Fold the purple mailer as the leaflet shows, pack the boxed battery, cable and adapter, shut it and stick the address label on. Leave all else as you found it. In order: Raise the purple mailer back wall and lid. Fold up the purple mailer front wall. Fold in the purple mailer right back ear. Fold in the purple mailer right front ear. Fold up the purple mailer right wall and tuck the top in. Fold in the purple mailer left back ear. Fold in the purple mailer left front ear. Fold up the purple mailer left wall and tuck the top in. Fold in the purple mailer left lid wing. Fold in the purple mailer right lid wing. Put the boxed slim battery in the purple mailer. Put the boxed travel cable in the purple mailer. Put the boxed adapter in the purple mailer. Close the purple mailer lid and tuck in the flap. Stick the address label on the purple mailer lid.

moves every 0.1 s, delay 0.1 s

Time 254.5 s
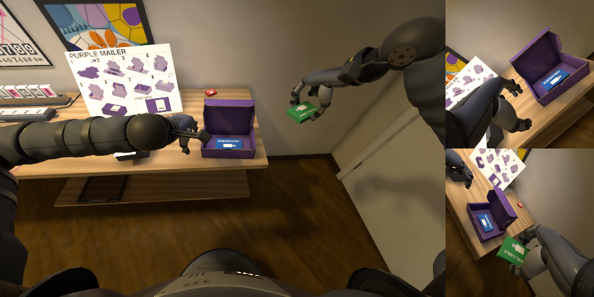C552 R558575342500600500449500586046t515516624i524577625m506577625r490543556l478542551e624567278 L471599336504599516485517403061t515491625i524416625m506415625r490460566l479461560e388561294 E500552

L453477509507505499500
L453477509506505500500
L455478509506505499500
L465483507505504499500
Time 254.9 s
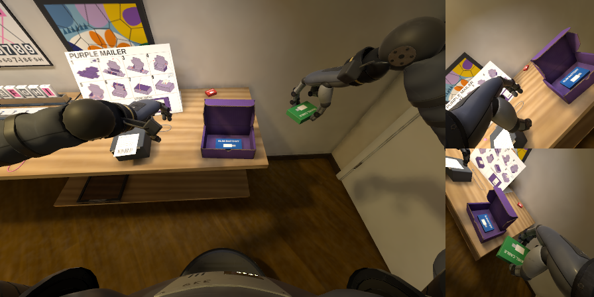C552 R558575342500600500449500586046t515516624i524577625m506577625r490543556l478542551e624567278 L451589340506596526478526406061t515491625i524416625m506415625r490460566l479461560e370555272 E500552

L476488505504502499500
L488494503502501500500
hold
L500500501
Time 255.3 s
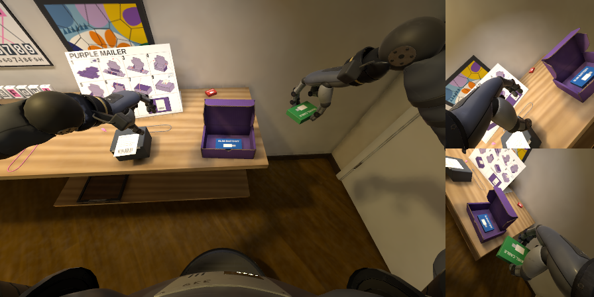C552 R558575342500600500449500586046t515516624i524577625m506577625r490543556l478542551e624567278 L442584342508595530475531408061t515491625i524416625m506415625r490460566l479461560e365552259 E500552

hold
R498501499
R492506498500502500500 L500500499
R483513496500505500500
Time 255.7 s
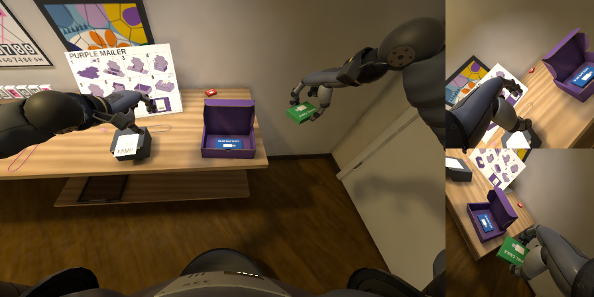C552 R557575342500600500449500586046t515516624i524577625m506577625r490543556l478542551e624567278 L442584342508595530475531408061t515491625i524416625m506415625r490460566l479461560e365552259 E500552

R472522493500509500500
R463529491500512500500
R458532490500513500500
R456533489500513500500
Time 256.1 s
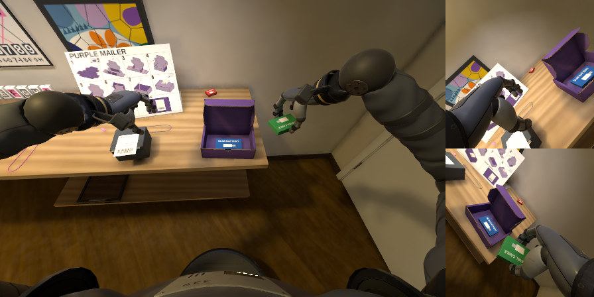C552 R544585339500600500462500593046t515516624i524577625m506578625r490543556l478542551e619572283 L442584342508595530475531408061t515491625i524416625m506415625r490460566l479461560e365552259 E500552

R456533489500513500500
R457533489500513500500
R457533489500513500500
R457533490500513500500
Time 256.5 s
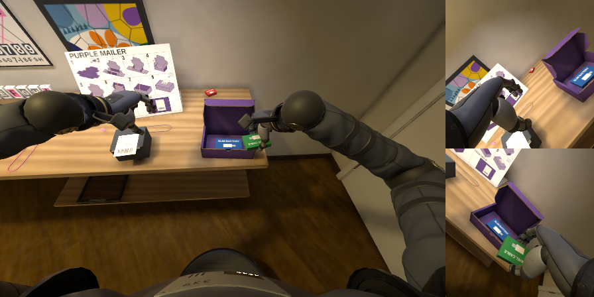C552 R523602333500600499483500599046t515516624i524577625m506577625r490543556l478542551e601584295 L442584342508595530475531408061t515491625i524416625m506415625r490460566l479461560e365552259 E500552

R458532491501513500500
R462530494501512500500
R472522505500508500500
R483514517500505500500
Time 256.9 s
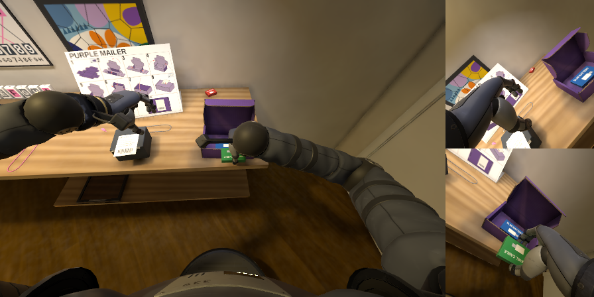C552 R507614332500600500500500600046t515516624i524577625m506578625r490543556l478542551e583593300 L442585342508595530475531408061t515491625i524416625m506415625r490460566l479461560e365552259 E500552

R493507527e492495506
R499503533500501500500e498491506
R502501536e499491506
R502501536
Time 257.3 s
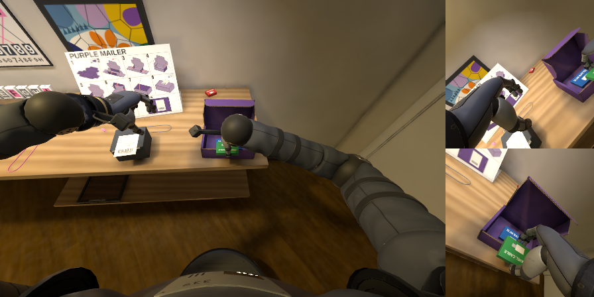C552 R505617346500600500503500600046t515516624i524577625m506577625r490543556l478542551e580591302 L442585342508595530475531408061t515491625i524416625m506415625r490460566l479461560e365552259 E500552

R502502534
R501505530
R501511522
R501516514
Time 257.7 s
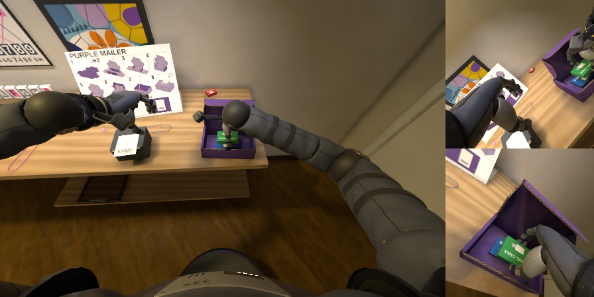C552 R505619358500600499503501600046t515516624i524577625m506578625r490543556l478542551e579589304 L442585342508595530475531408061t515491625i524416625m506415625r490460566l479461560e365552259 E500552

R501520507
R500520502
R500518500
R500514500
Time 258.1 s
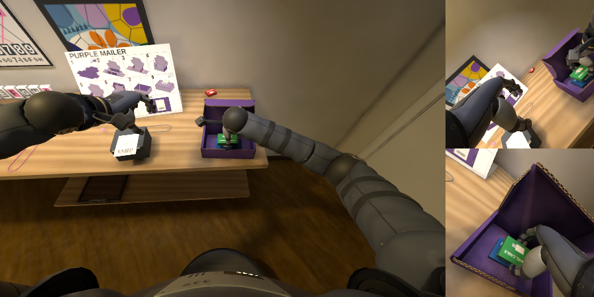C552 R506627360500600500503500600046t515516624i524577625m506577625r490543556l478542551e578592302 L442585342508595530475531408061t515491625i524416625m506415625r490460566l479461560e365552259 E500552

R500509500
R500505499
hold
hold
